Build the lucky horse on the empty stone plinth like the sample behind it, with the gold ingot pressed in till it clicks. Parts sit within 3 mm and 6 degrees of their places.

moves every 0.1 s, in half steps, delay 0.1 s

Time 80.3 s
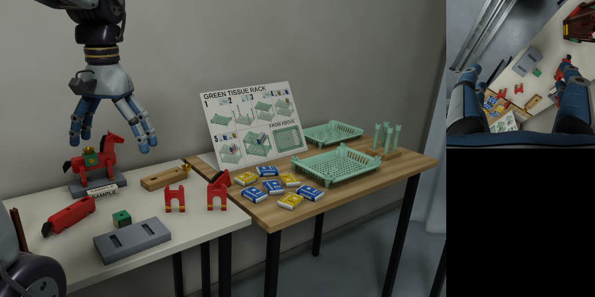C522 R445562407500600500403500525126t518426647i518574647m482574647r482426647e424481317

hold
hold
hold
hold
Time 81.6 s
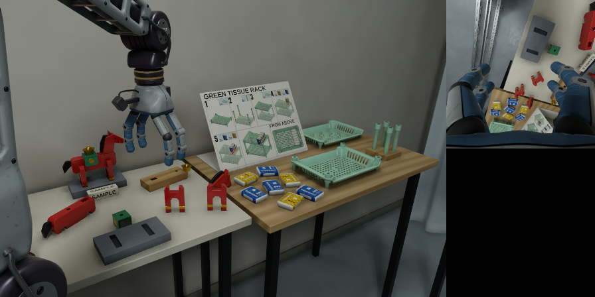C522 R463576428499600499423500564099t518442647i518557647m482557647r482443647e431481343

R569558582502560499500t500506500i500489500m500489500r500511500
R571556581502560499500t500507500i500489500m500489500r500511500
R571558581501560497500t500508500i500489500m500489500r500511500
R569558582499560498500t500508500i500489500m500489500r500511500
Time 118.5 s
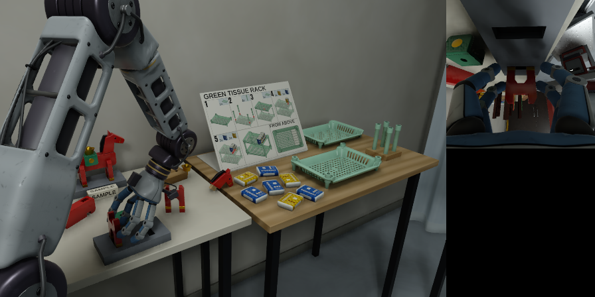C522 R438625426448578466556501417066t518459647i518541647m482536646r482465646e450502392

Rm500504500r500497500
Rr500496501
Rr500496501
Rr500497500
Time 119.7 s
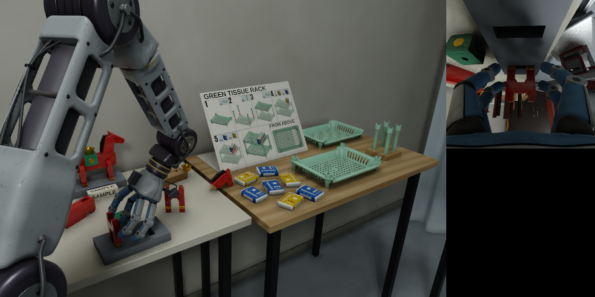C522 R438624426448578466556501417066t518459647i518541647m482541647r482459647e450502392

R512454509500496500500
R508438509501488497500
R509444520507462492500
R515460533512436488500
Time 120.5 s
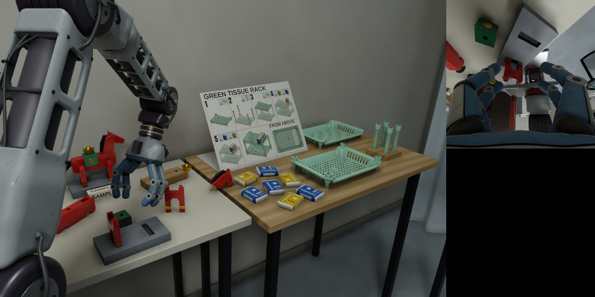C522 R445610435478586454591501459066t518459647i518541647m482541647r482459647e441499390

R519490537521420497500
R522492538521420500500
R524492537521420504500
R523492535522420506500
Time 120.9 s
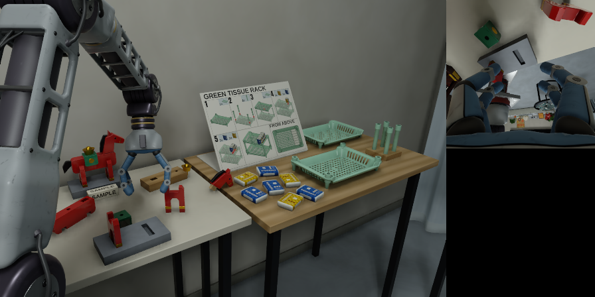C522 R451608444507594466597501524066t518459647i518541647m482541647r482459647e436497388

R524492537521418508500
R526492536519418512500
R526492536515420514500
R527492538514420515500
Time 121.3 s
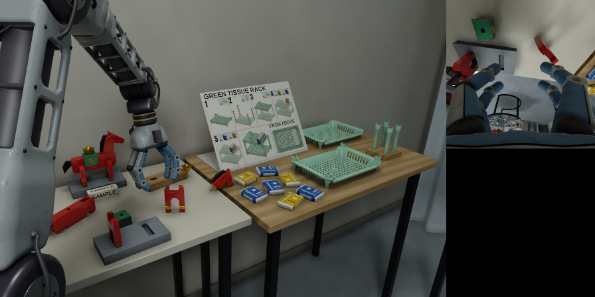C522 R456606452514598486568501574066t518459647i518541647m482541647r482459647e435494383

R527494538511420519500
R528496537508422518500
R528508539506432518500
R525518539504444514500
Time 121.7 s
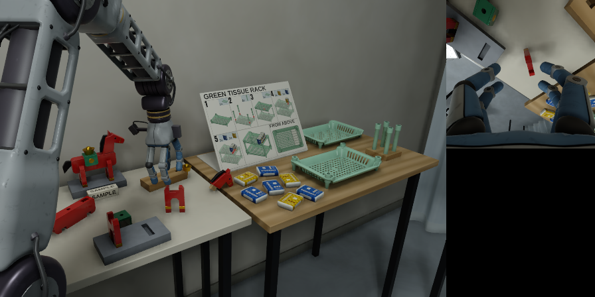C522 R461605461505600499518500598066t518459647i518541647m482541647r482459647e439494382

R519528524501466509500
R507528508
R500522500
R499516498
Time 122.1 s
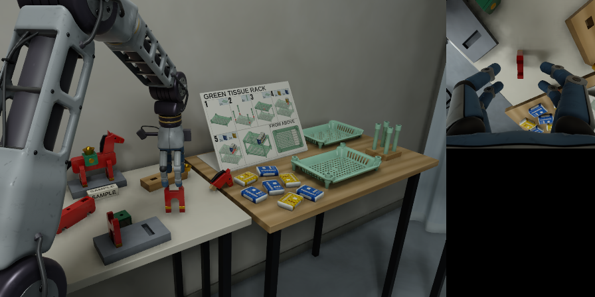C522 R464611465500600500498500600066t518459647i518541647m482541647r482459647e443497388

R500508500
R500506500
hold
hold
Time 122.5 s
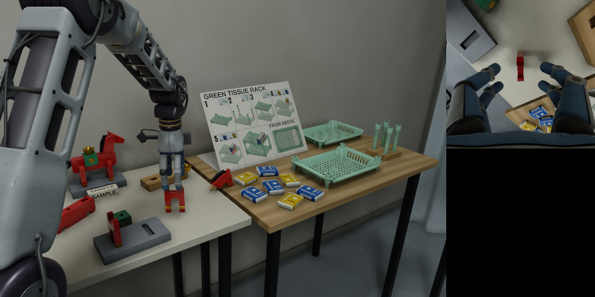C522 R464612465500600500498500600066t518459647i518541647m482541647r482459647e443498389

hold
R500518500t500504500i500497500m500497500r500504500
R500534500t500507500i500493500m500493500r500507500
R500540500500502500500t500510500i500490500m500490500r500510500
R500532500t500510500i500489500m500489500r500511500
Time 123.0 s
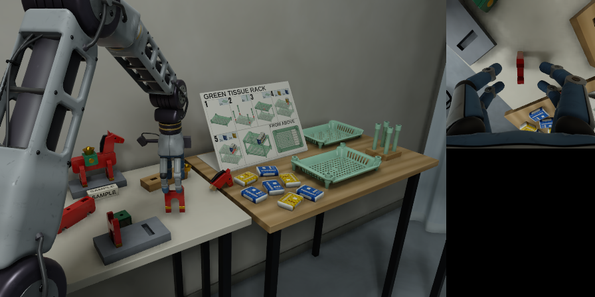C522 R464616465500600500498500600060t518463647i518538647m482538647r482462647e444499390

R500526500t500511500i500488500m500488500r500511500
R500516500t500511500i500488500m500488500r500512500
R500510500t500511500i500488500m500488500r500512500
R500506500t500511500i500488500m500488500r500512500
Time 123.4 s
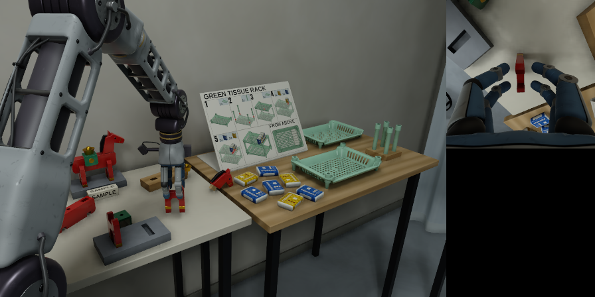C522 R464621465500600500499500600032t518476647i518525647m482524647r482475647e444501393

Rt500506500i500494500m500494500r500505500
Rt500505500i500494500m500494500r500505500
Rt500504499i500493498m500494498r500506498
Rt500511495i500484493m500485493r500515493
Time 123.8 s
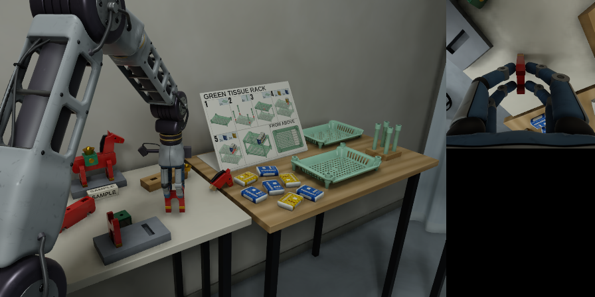C522 R464622465500600500499500600013t518486647i518515647m482514647r482485647e444501393

R499498498t500516492i500477488m500477488r500523489
R498484497500504500500t500517492i500476488m500477489r500523489
R494466490499510498500
R485454470499532498500
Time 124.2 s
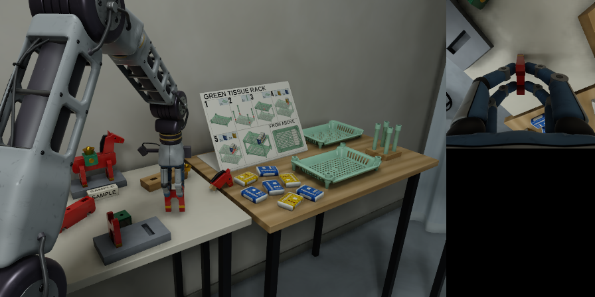C522 R464621464500600500500500600008t518488646i518512646m482512646r482488646e444501392

R474454448500556496500
R468458433500570496500
R464466426497576495500
R463474420495578496500
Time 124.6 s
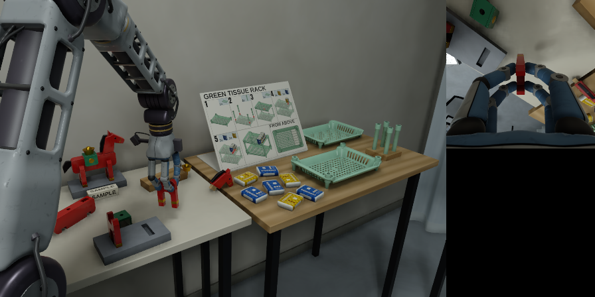C522 R459612455502600500534500594008t518488646i518512646m482512646r482488646e440493381

R464480422495576496500
R466492430496564498500
R472506444497546499500
R485520467497526499500
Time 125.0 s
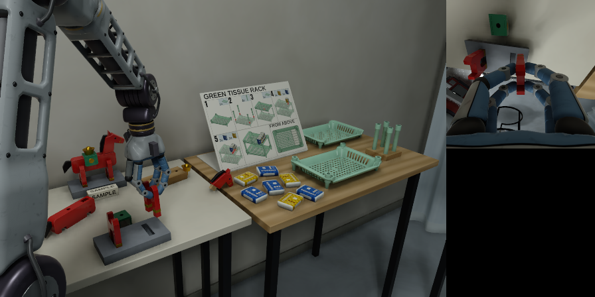C522 R452608439504600495576500565008t518488646i518512646m482512646r482488646e435487369

R496526489
R499524498
R500516500
R501510502
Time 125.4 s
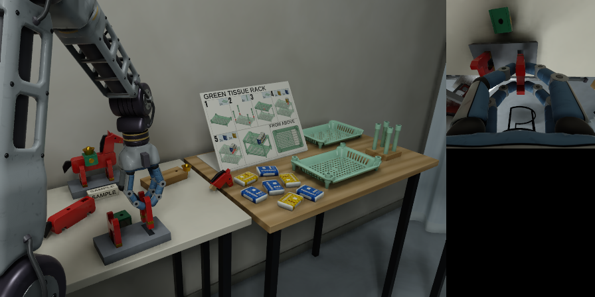C522 R450612435504600494583500556008t518488646i518512646m482512646r482488646e434487369

hold
R500502500
hold
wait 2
R499504503501498502500
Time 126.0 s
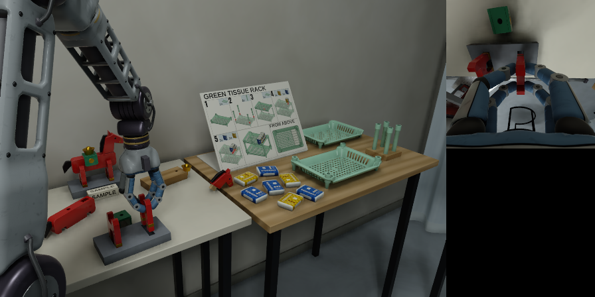C522 R450614435504600494583500556008t518488646i518512646m482512646r482488646e435488370

R498510504501496502500
R498512504500496500500
R498510501
R499508503
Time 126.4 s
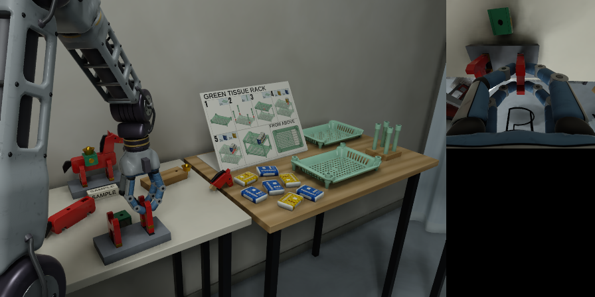C522 R450616435504600494582500558008t518488646i518512646m482512646r482488646e435488371

hold
R500506500504500502500
R502508496507500505500
R503512494510500506500
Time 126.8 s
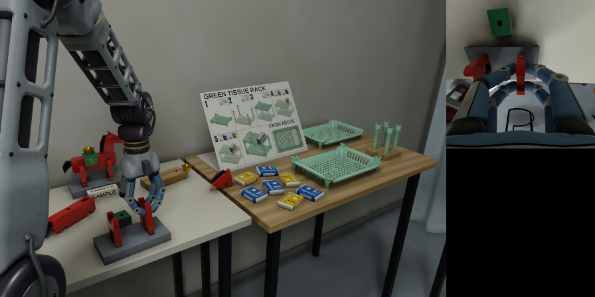C522 R450617436503600495582500558008t518488646i518512646m482512646r482488646e435488372

R503514494509500504500
R502510496
hold
hold
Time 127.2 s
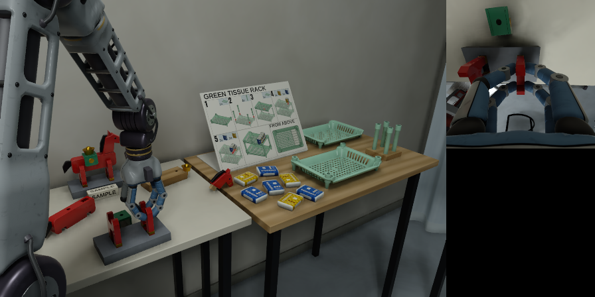C522 R450619435500600500582499558009t518488646i518513646m482512646r482487646e436488371

Rt500513495i500482492m500483493r500517493
Rt500504498i500494498m500494498r500506498
Rt500499500i500501500m500501500r500499500
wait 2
Rt500499500i500500499m500500499r500499500
R500498500t500497500i500502500m500502500r500497500
R500494500t500492500i500507500m500507500r500493500
R500486500t500490500i500510500m500511500r500490500
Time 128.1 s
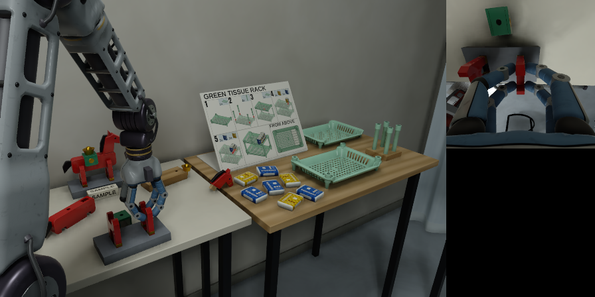C522 R450619435500600501582499558014t518485647i518515646m482514646r482484646e436488371

R500476500t500489500i500512500m500512500r500488500
R500456500t500491500i500510500m500510500r500490500
R496442500500496500500r500494500
R472446507498474501500
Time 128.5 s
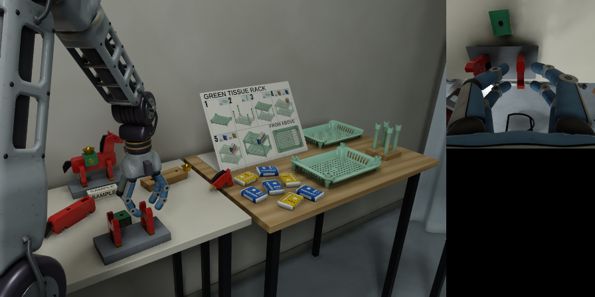C522 R450614435500600501582499558039t518472647i518527646m482527646r482472646e435487367

R446460518498450501500
R432482523500434500500
R432498523500428500500
R432510523500424500500
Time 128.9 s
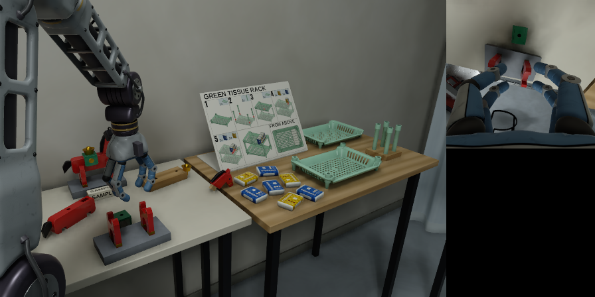C522 R441605437500600500561500579044t518470647i518530646m482530646r482470646e431485363

R431512521500424500500
R431512521500424500500
R432512523500424500500
R434510522501424502500
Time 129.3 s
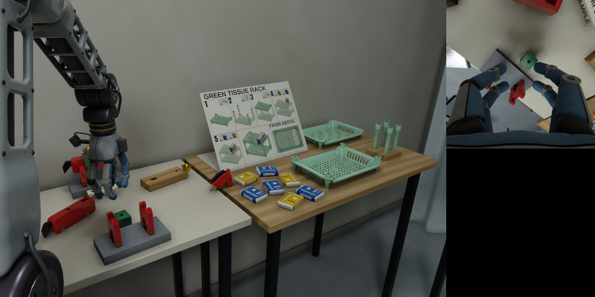C522 R427608442501600500510500599044t518470647i518530646m482530646r482470646e427486368

R433512520499424503500
R432512523500424500500
R432512523500424500500
R433512520500424500500
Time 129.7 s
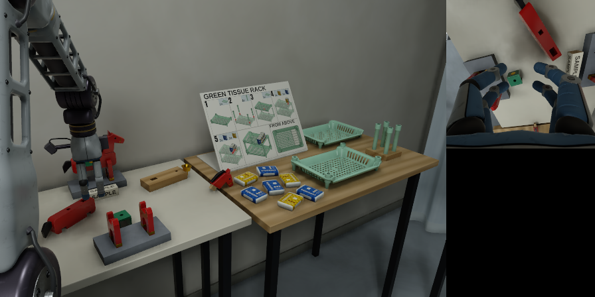C522 R413610447500600500456500590044t518470647i518530646m482530646r482470646e422489373

R435516519500426500500
R439524519500440500500
R450534518501458502500
R469536511501478502500
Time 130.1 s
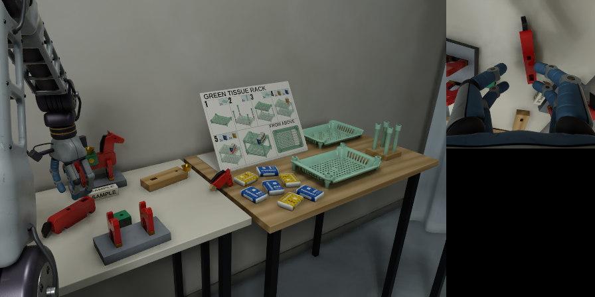C522 R399613451501600500418501557044t518470647i518530646m482530646r482470646e416492379

R490532503
R500522500500498500500
R502516499
R500508500
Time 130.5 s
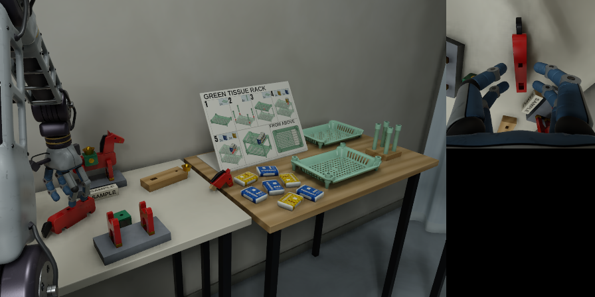C522 R395620452500600500413500548044t518470647i518530646m482530646r482470646e414495384

R500504500
R500502500
R500502500
hold
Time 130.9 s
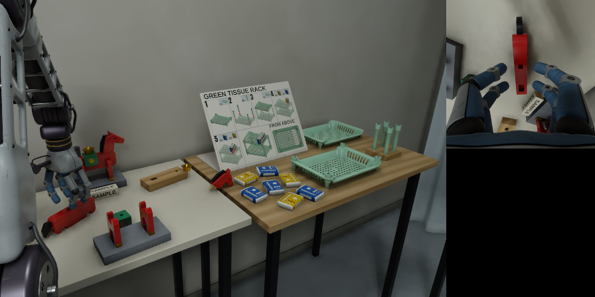C522 R395621452500600500412500548044t518470647i518530646m482530646r482470646e413495384

hold
R499516498t500502500i500498500m500499500r500501500
R497534499t500505500i500495500m500495500r500505500
R497540499t500509500i500492500m500492500r500508500
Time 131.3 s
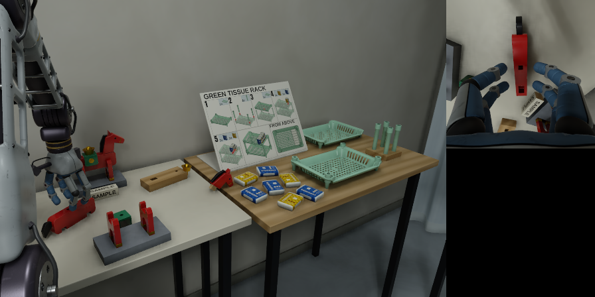C522 R395623452500600500412500548042t518471647i518529646m482529646r482470646e413496385

R500534500t500510500i500490500m500490500r500510500
R502524499t500505500i500495500m500496500r500504500
R500518500t500504500i500495500m500496500r500504500
R500510500t500503499i500496499m500497499r500503499
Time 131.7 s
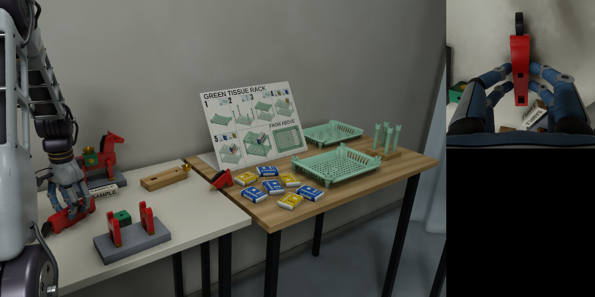C522 R395630452500600500412500548025t518480647i518521647m482521646r482479646e412498389

R500508500t500510497i500487496m500487496r500513496
Rt500516494i500478491m500479492r500521492
Rt500517493i500476490m500477491r500522491
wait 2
R503482498
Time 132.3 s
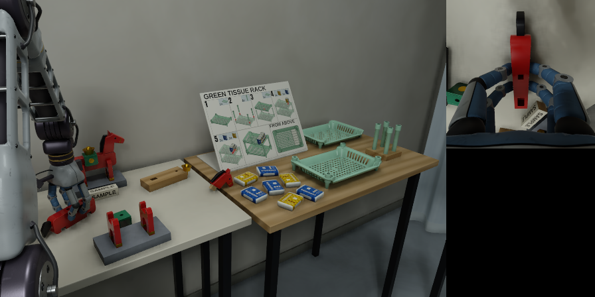C522 R395631452500600500412500548020t518483646i518519646m482518646r482482645e412499390

R509460495500502500500
R532436484500512500500
R557426471500520500500
R581426460500526500500
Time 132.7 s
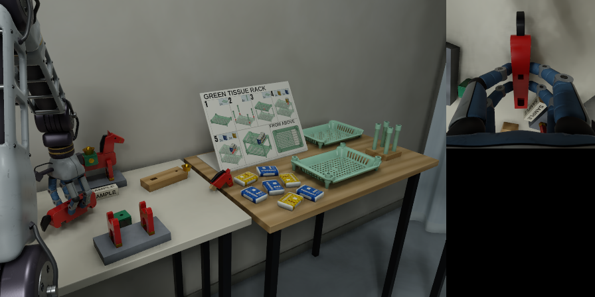C522 R398624451500600500414500551020t518483646i518519646m482518646r482482645e414495385

R591436454500530500500
R598442450500532500500
R601444448500530500500
R602448449499530498500
